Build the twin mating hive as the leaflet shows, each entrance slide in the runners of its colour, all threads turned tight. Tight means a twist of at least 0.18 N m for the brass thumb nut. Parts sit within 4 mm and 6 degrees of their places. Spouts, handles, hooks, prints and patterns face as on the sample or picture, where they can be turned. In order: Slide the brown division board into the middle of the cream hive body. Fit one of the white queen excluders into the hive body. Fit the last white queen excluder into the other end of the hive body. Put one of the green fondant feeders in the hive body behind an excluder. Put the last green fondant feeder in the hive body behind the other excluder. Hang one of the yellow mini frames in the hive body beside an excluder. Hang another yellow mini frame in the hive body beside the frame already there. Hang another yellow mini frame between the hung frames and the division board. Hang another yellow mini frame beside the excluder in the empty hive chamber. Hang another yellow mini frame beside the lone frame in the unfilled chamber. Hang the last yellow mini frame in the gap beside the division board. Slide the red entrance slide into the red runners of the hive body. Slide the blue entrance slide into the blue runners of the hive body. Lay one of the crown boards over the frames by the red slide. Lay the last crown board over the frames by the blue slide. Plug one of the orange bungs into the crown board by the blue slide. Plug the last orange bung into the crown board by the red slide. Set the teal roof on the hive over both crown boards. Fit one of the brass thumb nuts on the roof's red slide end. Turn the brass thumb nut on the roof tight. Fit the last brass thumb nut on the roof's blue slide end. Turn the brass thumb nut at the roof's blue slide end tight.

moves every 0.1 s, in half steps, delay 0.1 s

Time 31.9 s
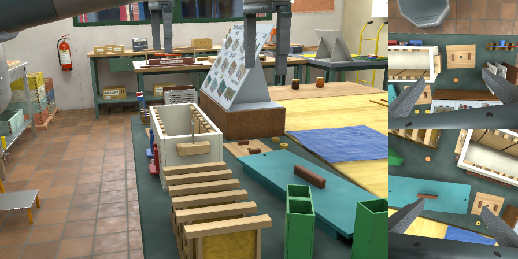C517 R541536461500600500466500594128e503483386 L475530552500600500466500594128e405476600

hold
R498502487500502500460 L499502506500492500460
R497506472500506500460 L501504514500480500460
R498516444500512500460 L501512532500460500460
R498524420500516500460 L502518546500442500460
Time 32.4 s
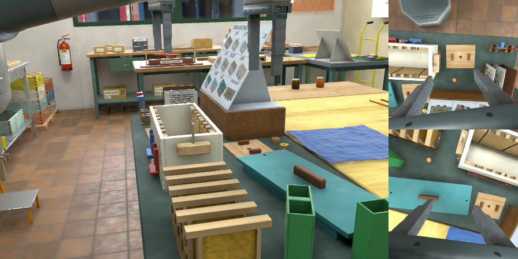C517 R541537457500600500469500595083e503484382 L475531555500600500457500590086e405476601

R497532395500520500460 L504524559500424500460
R497536382500522500482 L506526568500414500473
R497540375500524500500 L506528572502410499500e481510511
R499540374500526500500 L506530575502408499500e483510510
R497540375500526500500 L506530575502408499500e483512510
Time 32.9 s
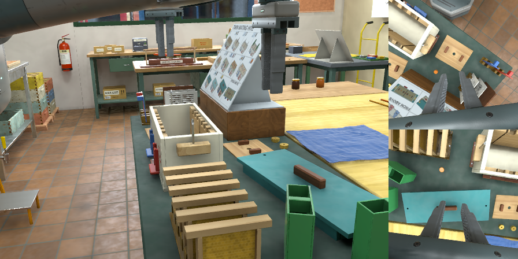C517 R541545433500600500485500599035e498489359 L477537569500600500412500548028e399479604

R498538377500526500500 L506530575500408500500e484512509
R497540378500524500500 L507528577500408500500
R498538377500524500500 L506530575502408499500
R497540375498524501500 L508530574502408499500
R497538375498524501500 L505530574502408499500
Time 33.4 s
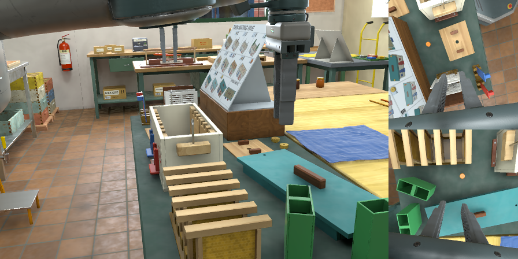C517 R541554407501600500504500600035e488495339 L479544586500600500402500481028e396482606

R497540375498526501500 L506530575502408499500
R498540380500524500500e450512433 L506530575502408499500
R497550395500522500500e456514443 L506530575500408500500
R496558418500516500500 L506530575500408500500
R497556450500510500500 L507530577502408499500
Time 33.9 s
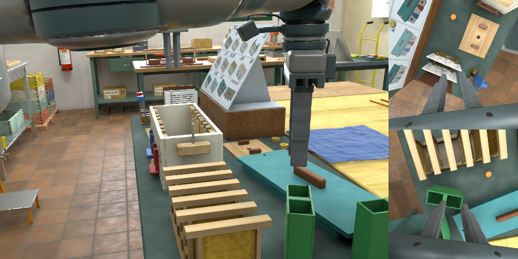C517 R540565382500600500521500598035e478499324 L480551602500600499437499422028e395486607

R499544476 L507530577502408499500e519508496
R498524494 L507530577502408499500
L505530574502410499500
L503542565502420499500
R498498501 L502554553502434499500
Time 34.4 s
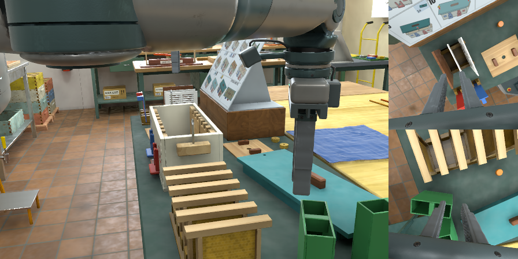C517 R540571379500600500522500597035e476501322 L482558618500600500499500400028e397488606

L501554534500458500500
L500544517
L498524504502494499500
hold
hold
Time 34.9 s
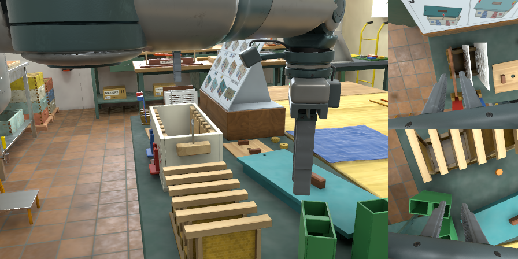C517 R541571380500600500522500597035e476501322 L483567623500600500518500402028e399492606

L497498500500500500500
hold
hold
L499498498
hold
